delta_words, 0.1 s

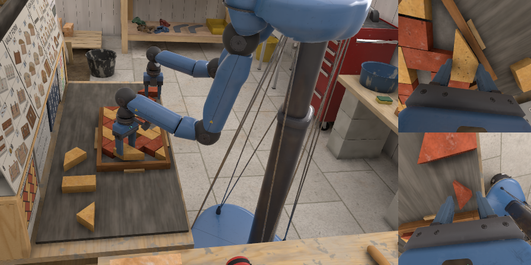R -146 907 1703, 0 100 0, 99 0 14, 51. L -201 884 1212, 0 100 0, -56 0 -83, 56. Base. Camera 971, 5 54 84, 100 -10 0

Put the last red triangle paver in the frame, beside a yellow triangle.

R down 9 tipaway 0 L down 10 tipaway 0 close 18 B500500500
